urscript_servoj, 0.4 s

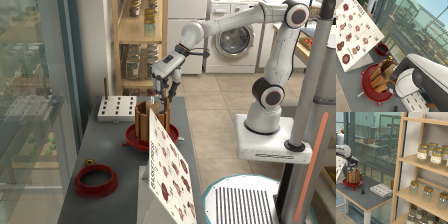R joints -14 -14 119 7 48 -45, 506 187 205, 0 0 -100, 81 59 1, 0, tips 22 52 176, 23 79 178, 9 64 89, -15 61 80, -31 60 72. Torso joints 390. Base. Camera 388 1469 870, 7 -87 -49, -99 -10 2
servoj([-0.2504, -0.2414, 2.0728, 0.1248, 0.8416, -0.7863])
rq_move(255)
set_thumb([0.022, 0.052, 0.176])
set_index([0.023, 0.079, 0.178])
set_middle([0.009, 0.064, 0.089])
set_ring([-0.015, 0.061, 0.080])
set_little([-0.031, 0.060, 0.072])
set_torso([0.390])
set_base([0.000, 0.000, 0.0000])

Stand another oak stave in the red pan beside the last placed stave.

servoj([-0.2279, -0.2650, 2.1187, 0.2267, 0.7876, -0.8662])
set_thumb([0.023, 0.061, 0.173])
set_index([0.024, 0.069, 0.175])
set_middle([0.009, 0.064, 0.090])
set_ring([-0.015, 0.062, 0.079])
set_little([-0.030, 0.060, 0.072])
